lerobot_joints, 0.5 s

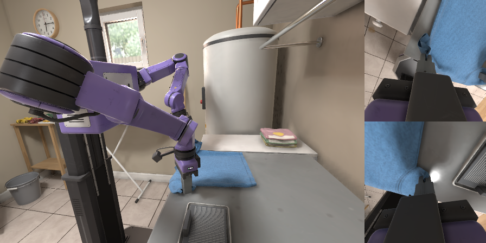R joints 98 44 55 114 -76 -70 59, 417 -159 864, -2 4 -100, 49 -87 -5, 3. L joints 117 35 47 135 -96 -68 141, 385 117 929, 31 -1 -95, 30 -95 11, 3. Torso joints 806. Base. Camera 525 -628 1222, -22 94 -25, 98 21 -6
{"right_j1.pos": 98.1, "right_j2.pos": 44.4, "right_j3.pos": 55.4, "right_j4.pos": 114.4, "right_j5.pos": -75.6, "right_j6.pos": -69.9, "right_j7.pos": 58.7, "right_grip.pos": 4, "left_j1.pos": 117.1, "left_j2.pos": 35.4, "left_j3.pos": 46.5, "left_j4.pos": 135.0, "left_j5.pos": -95.5, "left_j6.pos": -67.7, "left_j7.pos": 140.7, "left_grip.pos": 3, "t1.pos": 805.6, "forward.pos": 0.0, "left.pos": 0.0, "turn_left.pos": 0.0}

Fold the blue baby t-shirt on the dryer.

{"right_j1.pos": 97.8, "right_j2.pos": 44.3, "right_j3.pos": 55.2, "right_j4.pos": 114.2, "right_j5.pos": -75.7, "right_j6.pos": -69.7, "right_j7.pos": 58.6, "right_grip.pos": 1, "left_j1.pos": 115.5, "left_j2.pos": 24.3, "left_j3.pos": 51.4, "left_j4.pos": 129.8, "left_j5.pos": -90.6, "left_j6.pos": -69.1, "left_j7.pos": 120.9, "left_grip.pos": 2, "t1.pos": 805.0, "forward.pos": 0.1, "left.pos": 0.0, "turn_left.pos": 0.0}
